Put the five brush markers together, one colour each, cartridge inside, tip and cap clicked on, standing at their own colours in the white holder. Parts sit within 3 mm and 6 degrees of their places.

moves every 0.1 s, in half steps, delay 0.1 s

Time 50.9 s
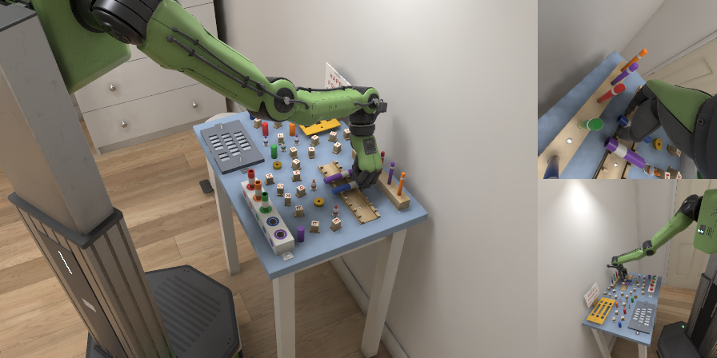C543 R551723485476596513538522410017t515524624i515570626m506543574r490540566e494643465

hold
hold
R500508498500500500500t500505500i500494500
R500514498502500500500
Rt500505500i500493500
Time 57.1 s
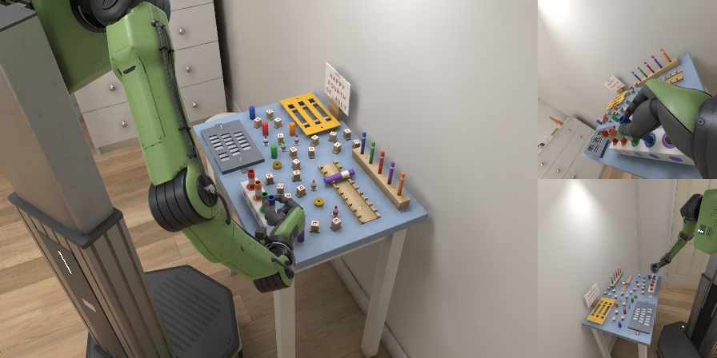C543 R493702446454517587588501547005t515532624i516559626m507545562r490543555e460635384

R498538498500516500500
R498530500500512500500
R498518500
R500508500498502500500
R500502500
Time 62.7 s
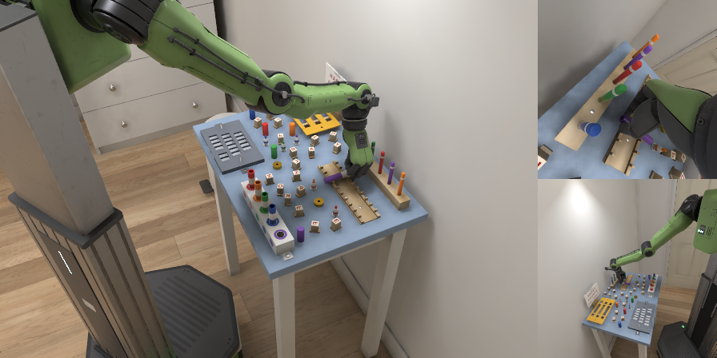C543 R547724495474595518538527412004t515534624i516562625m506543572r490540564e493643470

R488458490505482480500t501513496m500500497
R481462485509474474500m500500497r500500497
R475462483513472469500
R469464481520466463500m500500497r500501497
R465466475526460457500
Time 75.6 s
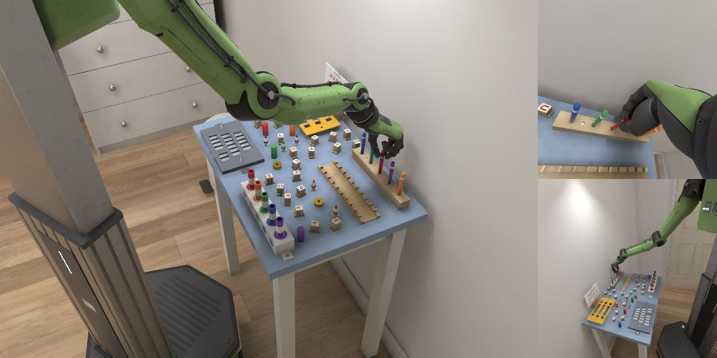C543 R565706492500600500599500510005t516537625i524555625m506559625r490540566e486629447

R500496498t500502499i500498499m500500499
R500482500500504500500t500505498i499498499m500499499r500500498
R500466500500508500500r500500497
R500450500500512500500t500506499i500497500m500496499
R496446500500512500500t500505499r500500497
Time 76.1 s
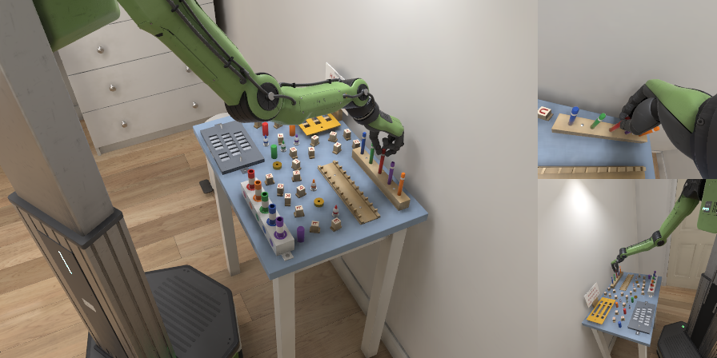C543 R566702492500600500600500507001t515539624i523552625m506558625r490540564e486629446

R480450501498504500500
R458460500496494498500
R424472497494480498500
R396482494494470498500
R378486491496464498500
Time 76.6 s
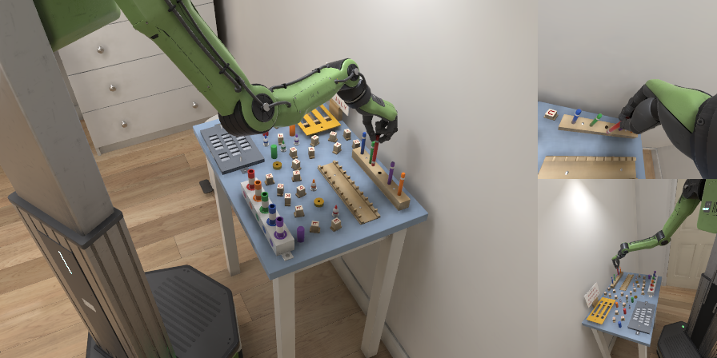C543 R558691491502600498600498509000t516539625i524550626m506558626r490540561e483631435

R376486489498462498500
R376488489500462498500
R378488491502462498500i499499499m500495498r500501499
R376486489502460500500
R376486487502460500500
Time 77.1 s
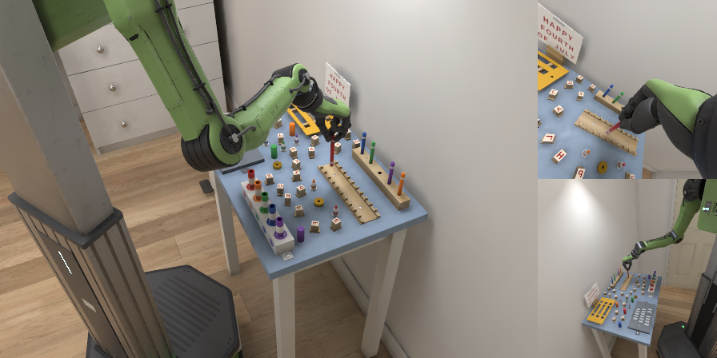C543 R528687487506600497592496540000t516539625i524550626m506557626r490541561e468631413

R374484487502462502500
R377484485502462502500
R377484483504464502500
R379484481504466502500
R387484479504472502500
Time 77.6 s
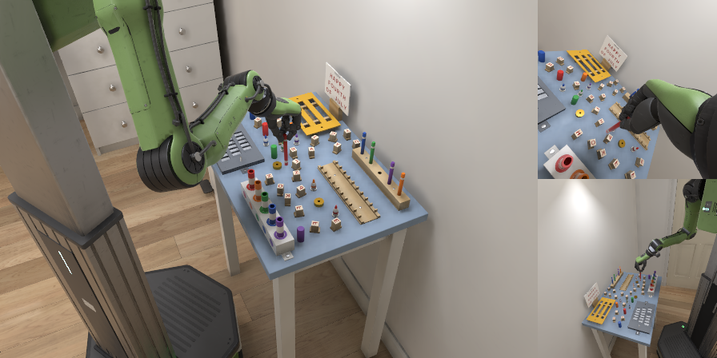C543 R498682483506600501573495568000t516539625i524551625m506557626r490541560e453626396

R403488480504478502500
R439498485504488502500
R474506493
R496510498
hold
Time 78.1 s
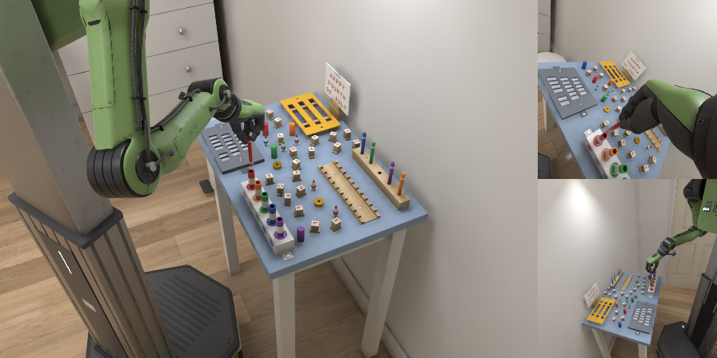C543 R478680479504600505562494578000t516539625i524551625m506557626r490541560e439621388

R500504498
Rt500505498i500499500m500496498
hold
hold
hold
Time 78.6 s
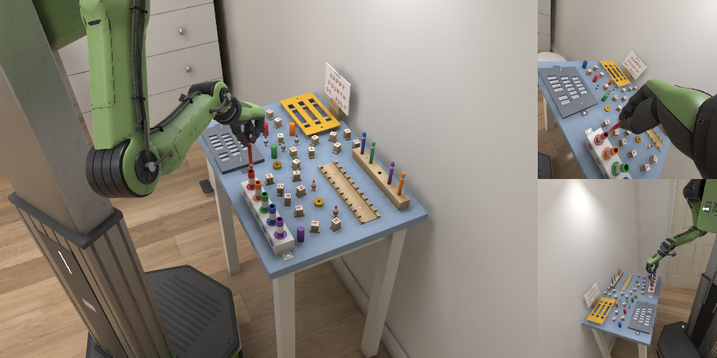C543 R478681479504600505562494578000t516540624i524551626m506557625r490541560e438621388

R500506502494500500500
R500510504488500500500
R498510504
R498506502496500500500
R500506500
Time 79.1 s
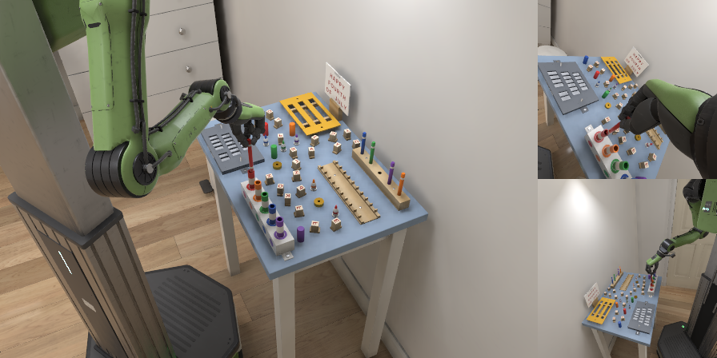C543 R478682479504600499562498579000t516539624i524551626m506557625r490541560e436624391

R500506500
R500512500
R500516500
R500514500
R500508500
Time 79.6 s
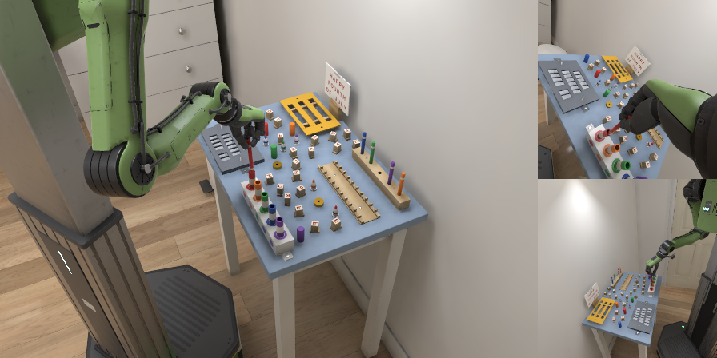C543 R478684479504600499562498579000t516540624i524551626m506557625r490541560e435624392

hold
hold
R500494498
R500484498
R500482500
R500484500
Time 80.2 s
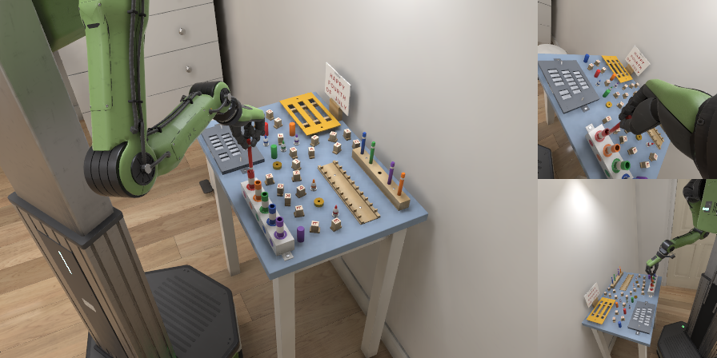C543 R478683479504600499562498579000t516540624i524551626m506557625r490541560e436624392

R500490500t498504499
hold
R500498500
hold
hold
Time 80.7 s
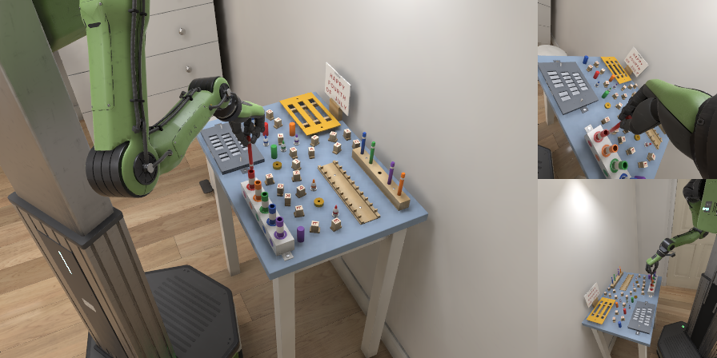C543 R478681479504600499562498579000t516539624i524551626m506557625r490541560e437624391

hold
hold
R502508498506508504500
R504516496512514506500
R502516496510510506500
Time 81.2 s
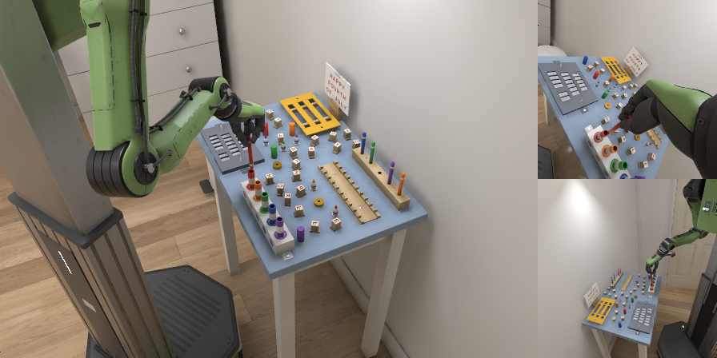C543 R478681479504600499562498578000t516539624i524551626m506557625r490541560e437623391

R502510500
R500506502
R500506502
R500510502
R500514500
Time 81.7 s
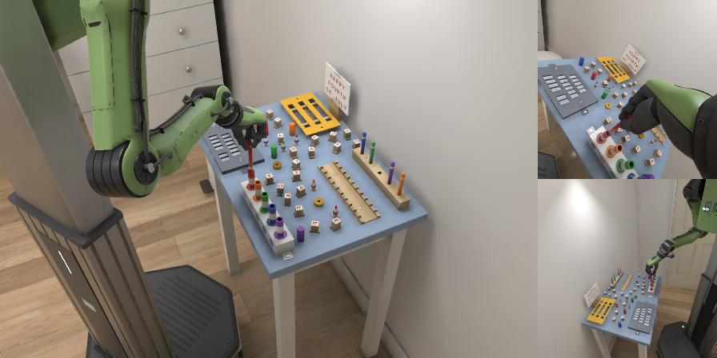C543 R479684479500600504567497574000t516539624i524551626m506557625r490541560e437623390

R500512500
hold
hold
hold
R500500500500500500500
R500500500
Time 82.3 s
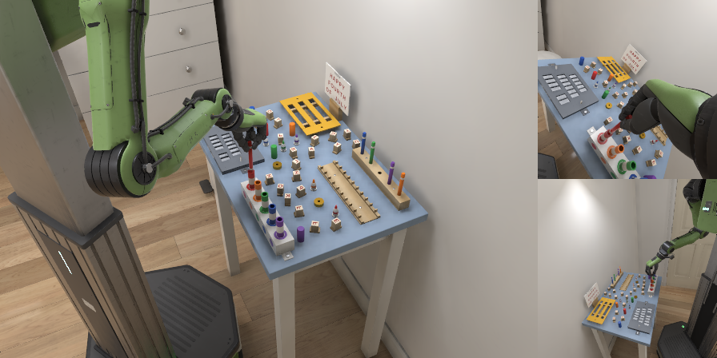C543 R479686479500600505567496574000t515539624i524551626m506556625r490541560e436623391

hold
hold
R500500500t500505499
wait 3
R500504500t500504499i500499500m500498499
R500506498t500501500i500499500m500499500
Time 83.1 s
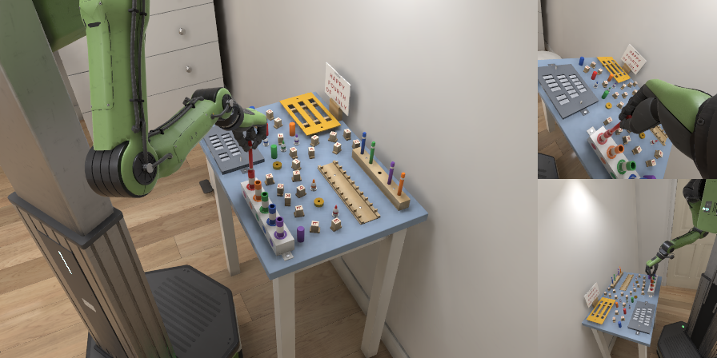C543 R479686479500600505567496574000t516539625i524551626m506557625r490541560e436623391

R500508498t500499500i500501500m500501500
R500510498t500498500i500504500m500502500
R500510500t500497500m500504500
R500506500t500495500i500506500m500505500
Rt500491499i500512500m500510500r500499503
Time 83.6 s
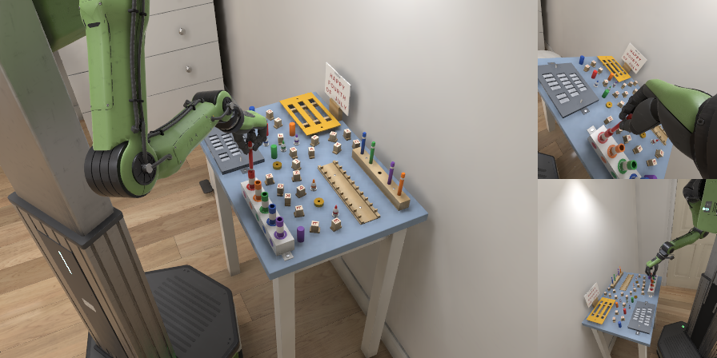C543 R479687479500600505567496574004t516537625i524554626m506559625r490541560e436623391

Rm500506500r500499504
Ri500507500m500501501r500499504
Rt499499500m500498500r500500503
hold
hold
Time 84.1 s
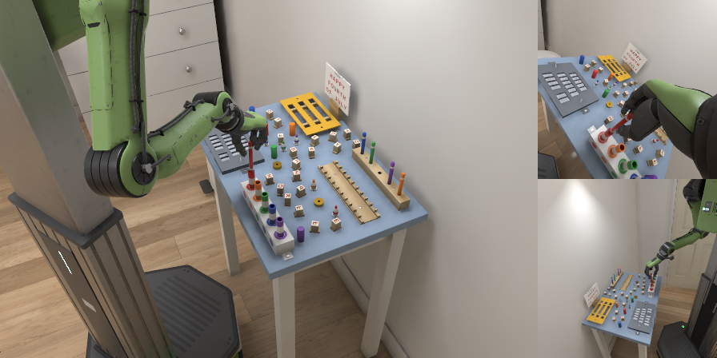C543 R479688479500600505567496574022t515528624i524565626m506565626r490540565e436623391

hold
R498470500
R498444502
R492452504500494498500
R486480505504488494500
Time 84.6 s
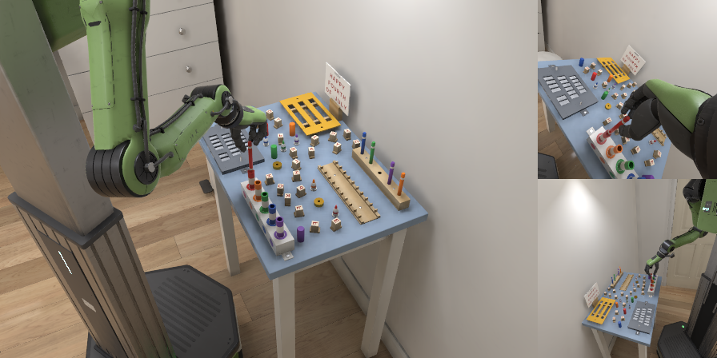C543 R479682479500600505567496574021t515529624i524565626m506565625r490540566e438622389

R474496509508480490500
R466498511511478486500
R474498507506484490500
hold
hold
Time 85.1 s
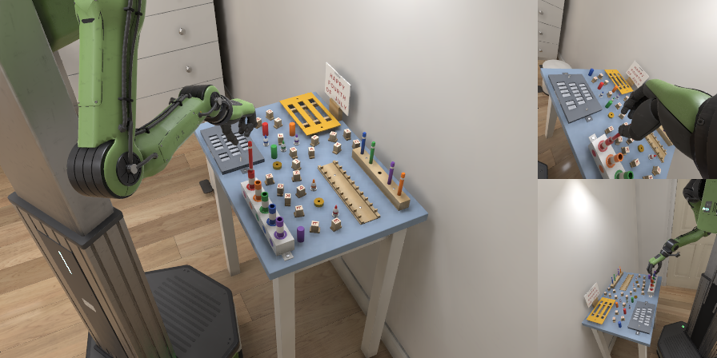C543 R473679481508599511555487582021t515529624i524565626m506565625r490540566e431620388

hold
hold
Ri497493500m498492500
Ri497484495m498485493
Ri498484494m499485492
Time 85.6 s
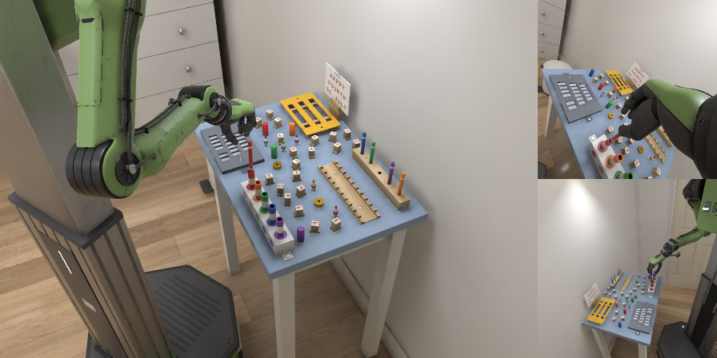C543 R473679481508599511555487583020t515529624i523564626m506563625r490540566e431620388

Ri499485493m501486491
Ri499487493m501487490
Ri498490493m500488490
Ri498494495m500489489
Ri498497496m500490488
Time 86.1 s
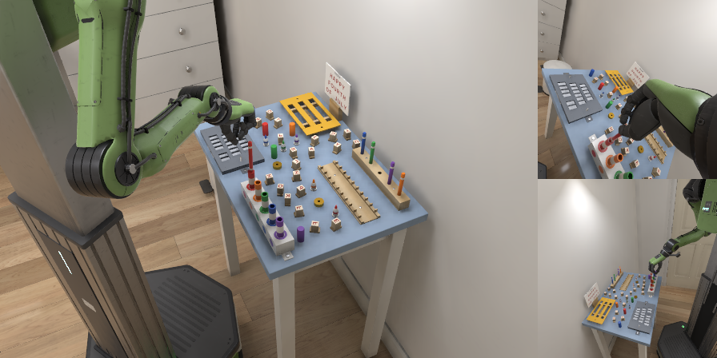C543 R473679481508599511555487583000t515529624i521539615m505539610r490540566e431620388

Ri499497496m501491489
Ri499497496m500494491
Rt500501500i500497496m500496492
Ri500497495
R500504500502500500500i500497495m500498493
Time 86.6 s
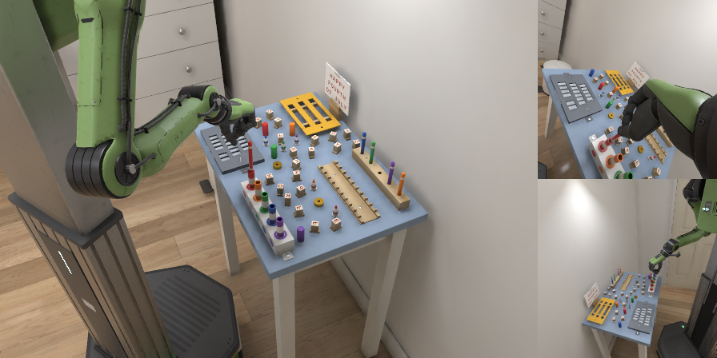C543 R473679481508599511555487583000t516527625i519536610m505529598r490540566e431620388

R500524500i500497495m501499493
R500544500500502500500i500498495
R500550500i500498495m500500494
R500544502500502500500i500498495m500500494
R498532500i500498495m500500494
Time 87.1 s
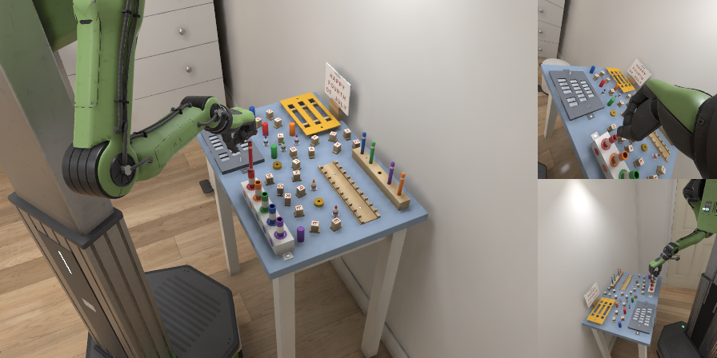C543 R473686481508599511555486582000t516526625i519533603m505529590r490540566e428622390

R498524500i500498495m500500494
R496524498498502500500i500498494m500500494
R494530496m500501494r500500501
R494536494498502502500i500499495m500501495
R494536494i500499494m500502495
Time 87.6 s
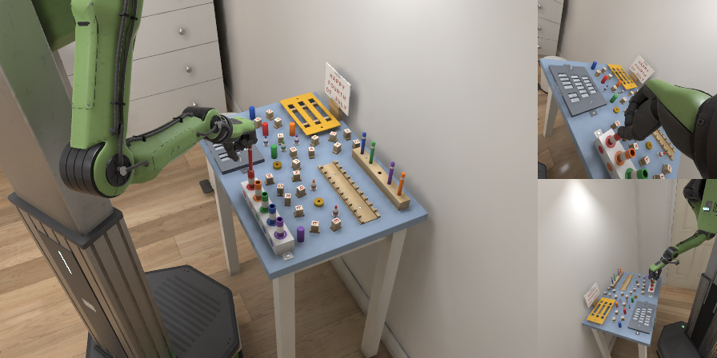C543 R473693481508599511556486582000t515526625i519531596m505530582r490541565e426624393

R494526492m500502495
R494516492i500499494m500502495
Ri500499495m500502496
Ri500499494m500503496
R494510494i500499494m500503496
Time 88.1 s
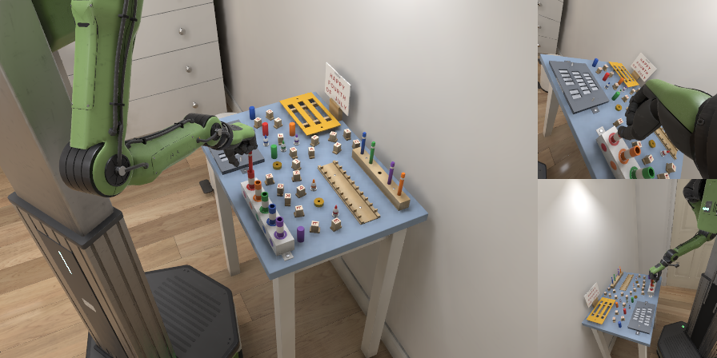C543 R473697481509599511556486582000t515527625i519531590m505533574r490541565e425625395

R494534494i500500495m500503497
R492560494498504502500i500500495m500502498
R492576494i500501495
R494574494i500501495
R492560494
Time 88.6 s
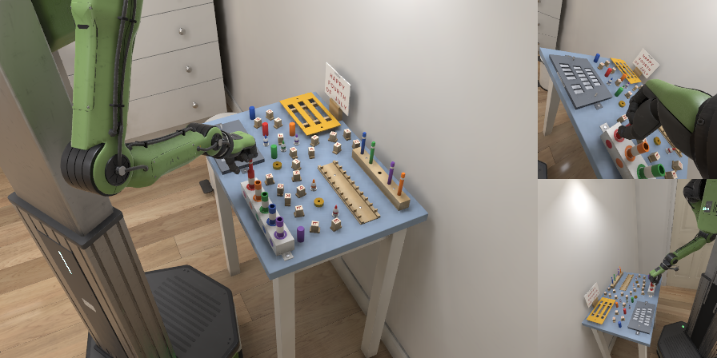C543 R473705481509599511557486581000t515528625i520532582m505537569r490541565e424628398

R490542494498502504500i500500498
R490524494
R488522492r500500502
hold
Rr500500502
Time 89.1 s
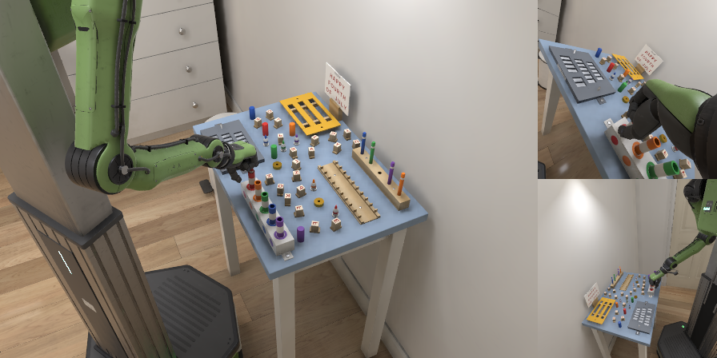C543 R473711481510599511557485581000t515529625i520532578m505537569r490541564e424630401

R486518491i500502516m500498516
R486500493498502506500t500501500i503523542m500518550
R488476498500502504500i504533543m501528553
R492446502
R500426502502502502500t500500499i502516507m501515510
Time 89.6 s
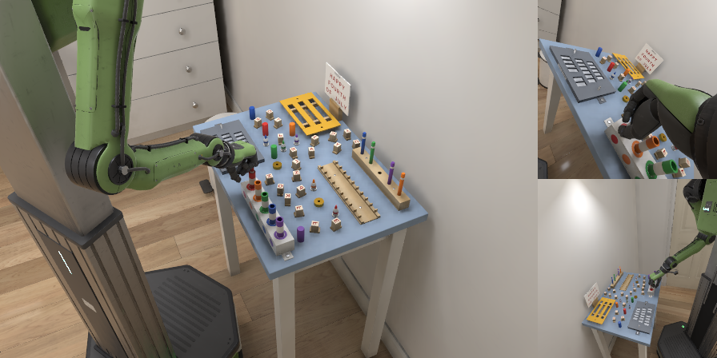C543 R473710481509599511557486581006t515529625i522551618m505549615r490541565e423629400

R526438499498504504500t501508497i500501500m500499500r500500498
R558462498496510504500t500499499i500500501m500500499r500499500
R592480498494518506500t500504499i500496500m500497499r500500499
R612492497494526508500t499496502i500500501m500503501r500500502
R622498495492534506500t500502500i500499499m500500501r500500501
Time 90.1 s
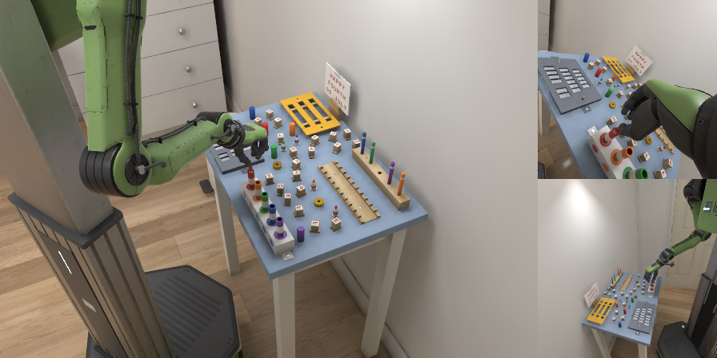C543 R482697481506599508563490577016t515532623i523564625m506562624r490540565e435627395

R622502495492538506500t500497501i500502500m500503501
R622502493494540504500
R624504491494542502500
R627504489494544500500
R625504489496546500500
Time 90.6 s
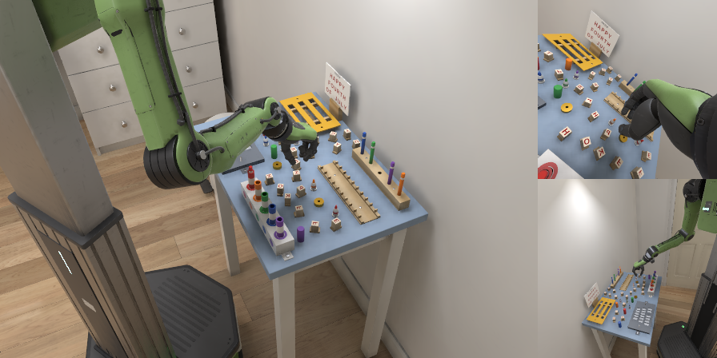C543 R513698479503600501585497553019t515530624i523564625m506564625r490540566e458629402

R625502487496546500500
R623502485496548500500
R621500483496548500500
R621498481498548500500
R623498477500548500500
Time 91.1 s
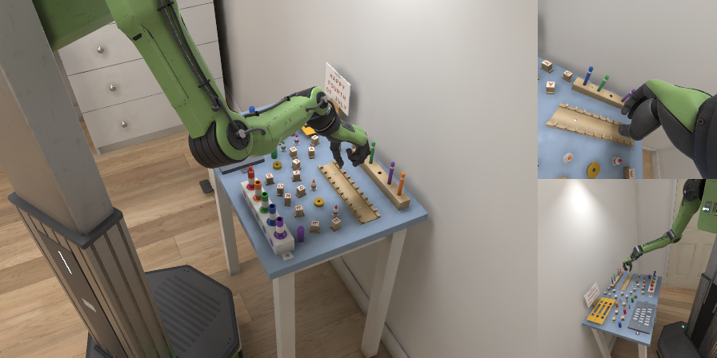C543 R544699477501600497599499513019t515530624i523564625m506564625r490540566e474631418

R619498475502546500500
R609498472504540500500
R591498472506532498500
R555504478
R520508489
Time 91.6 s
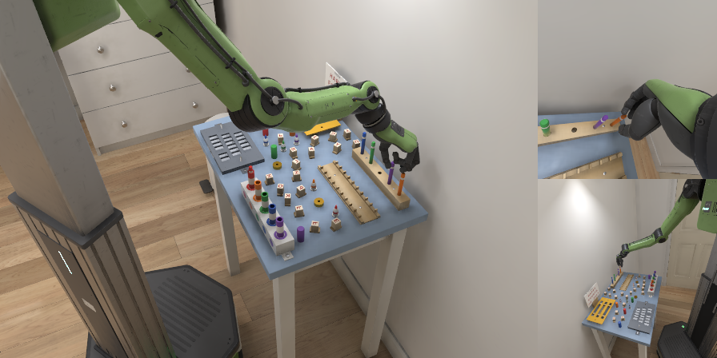C543 R572699472500600499597500476019t515530624i523564625m506564625r490540566e490626438

R500506496500496500500
hold
hold
R500500500500500500500
R500502500t500504500i500497500m500496500
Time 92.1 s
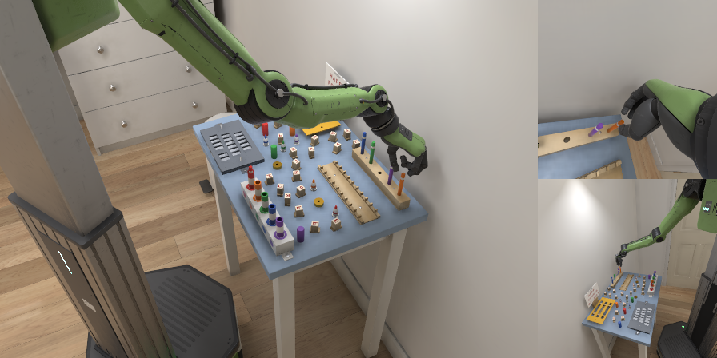C543 R574701470500600500597500475019t515530624i523564625m506564625r490540566e492625440

R500514500500494500500t500505500i500496500m500495500
R498526500500490500500i500496500m500495500
R498526500500490500500t500504500i500496500m500495500
R500518500500492500500t500504500i500496500m500495500
R500510500i500495500m500495500
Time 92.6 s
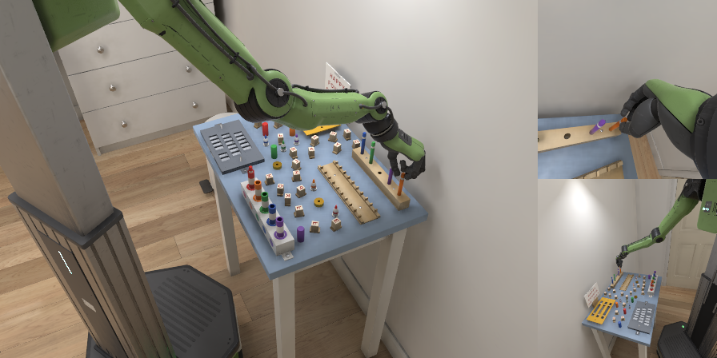C543 R574705470500600500598500480009t515535624i523560625m506558625r490540566e491625441

Rt500504500i500495500m500495500
Rt500499500i500495500m500495500
R500496500500502500500t500504499i500499499m500499499
R500482500500508500500t500505498r500500497
R502466500500514500500t500508498i499498499m500499499
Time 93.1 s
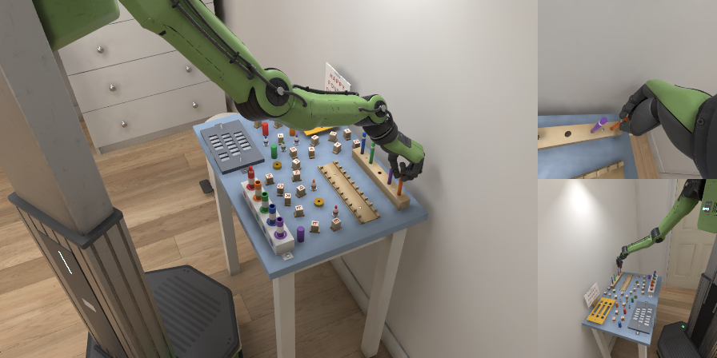C543 R574706470500600500598500482003t515536625i524555626m506553626r490540566e492625442

R500450500500520500500r500500497
R496446500500520500500t500505499m500497499r500501497
R484450503498510498500
R468460505494494498500
R434476507492476498500
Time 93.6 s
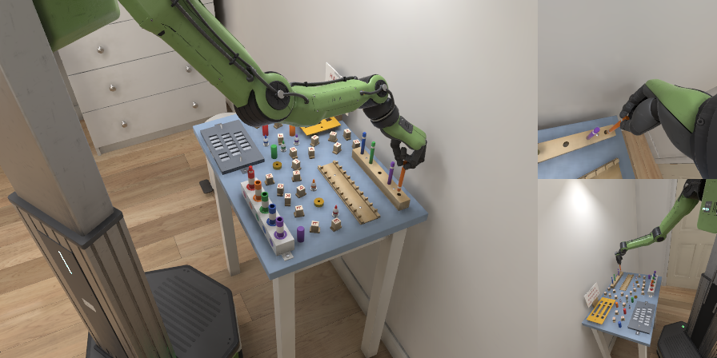C543 R574694471501600499595499469001t515538624i524556626m506554625r490541561e491625437

R404486508490462498500
R388492507492454498500
R386490505494450498500
R386492505496450498500
R386492505498448500500
